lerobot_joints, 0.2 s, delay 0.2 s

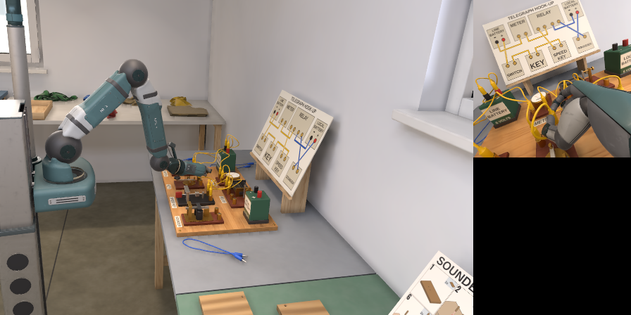R joints -11 39 130 -56 72, 604 147 89, 53 69 -49, 79 -62 -1, 1, tips 17 35 106, 20 56 107, 6 46 62. Torso joints 649. Base. Camera 38 -1443 755, 39 86 -33, 92 -39 7
{"j1.pos": -11.3, "j2.pos": 39.3, "j3.pos": 130.1, "j4.pos": -55.8, "j5.pos": 71.9, "grip.pos": 1, "thumb_x.pos": 17.4, "thumb_y.pos": 34.8, "thumb_z.pos": 105.7, "index_x.pos": 19.7, "index_y.pos": 56.2, "index_z.pos": 107.3, "middle_x.pos": 6.3, "middle_y.pos": 45.7, "middle_z.pos": 61.7, "t1.pos": 649.0, "forward.pos": 0.0, "left.pos": 0.0, "turn_left.pos": 0.0}

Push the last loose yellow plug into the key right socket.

{"j1.pos": -11.4, "j2.pos": 40.5, "j3.pos": 129.6, "j4.pos": -56.6, "j5.pos": 72.1, "grip.pos": 0, "thumb_x.pos": 18.7, "thumb_y.pos": 41.6, "thumb_z.pos": 102.4, "index_x.pos": 20.6, "index_y.pos": 48.2, "index_z.pos": 102.4, "middle_x.pos": 6.3, "middle_y.pos": 45.7, "middle_z.pos": 61.7, "t1.pos": 649.0, "forward.pos": 0.0, "left.pos": 0.0, "turn_left.pos": 0.0}
